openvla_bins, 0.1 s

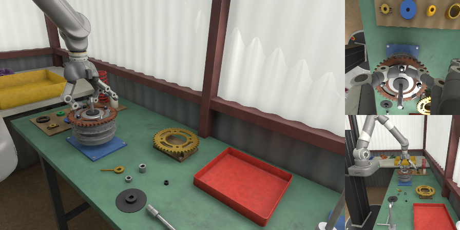R -335 -36 864, -5 90 43, 65 -30 69, 13, tips 0 -19 158, 30 121 161, 0 17 160, -30 121 160. Base. Camera 1243, 5 -90 -44

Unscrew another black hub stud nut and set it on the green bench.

128 128 128 128 128 128 23 128 128 128 128 128 128 128 128 128 128 128 128 128 128 128
